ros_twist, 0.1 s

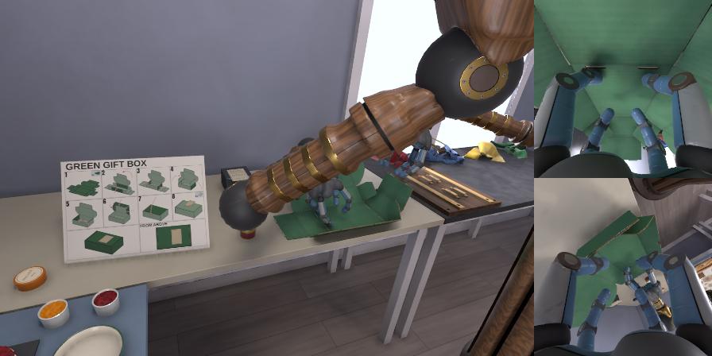R 562 -157 198, -2 55 -84, -16 83 54, 75, tips 0 -47 179, 48 0 179, 0 48 179, -48 0 179. L 570 74 45, -2 -46 -89, 72 61 -33, 78, tips 0 59 182, 63 0 183, 0 -38 179, -38 0 179. Base. Camera -239 662 632, 84 -32 -44, -34 -94 4

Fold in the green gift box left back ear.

right_twist: {linear: {x: -0.002, y: 0.094, z: -0.052}, angular: {x: -0.34, y: -0.19, z: 0.48}}
right_gripper: {position: 0.064}
right_thumb: {thumb_x: 0.000, thumb_y: 0.035, thumb_z: -0.020}
right_index: {index_x: -0.070, index_y: 0.000, index_z: -0.035}
right_middle: {middle_x: 0.000, middle_y: -0.075, middle_z: -0.039}
right_ring: {ring_x: 0.069, ring_y: 0.000, ring_z: -0.039}
left_twist: {linear: {x: 0.066, y: 0.112, z: 0.031}, angular: {x: 0.13, y: 0.11, z: 0.35}}
left_gripper: {position: 0.103}
left_thumb: {thumb_x: 0.000, thumb_y: -0.044, thumb_z: 0.003}
left_index: {index_x: 0.037, index_y: -0.001, index_z: -0.022}
left_middle: {middle_x: 0.000, middle_y: -0.055, middle_z: 0.001}
left_ring: {ring_x: -0.055, ring_y: 0.000, ring_z: 0.000}
cmd_vel: {linear: {x: 0.000, y: 0.000}, angular: {z: 0.00}}
